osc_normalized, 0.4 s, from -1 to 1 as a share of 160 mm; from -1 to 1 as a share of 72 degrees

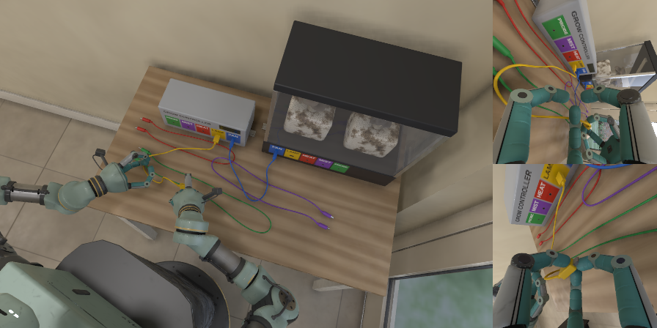R 437 110 92, 50 52 -69, -61 -35 -71, 9, tips 0 -16 133, 8 6 130, -9 7 131. L 433 247 111, 90 -35 -27, 35 18 92, 19, tips 0 18 132, 15 -9 132, -15 -9 132. Base. Camera 245 -186 1101, 33 17 -93, 54 -84 4

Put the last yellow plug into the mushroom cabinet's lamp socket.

[0.167, 0.178, -0.016, 0.131, -0.266, 0.127, 1.00, 0.000, 0.000, 0.000, 0.000, 0.000, 0.000, 0.000, 0.000, 0.000, -0.106, -0.305, 0.020, -0.058, -0.026, -0.069, 0.72, 0.000, 0.000, 0.000, 0.000, 0.000, 0.000, 0.000, 0.000, 0.000, 0.000, 0.000, 0.000]
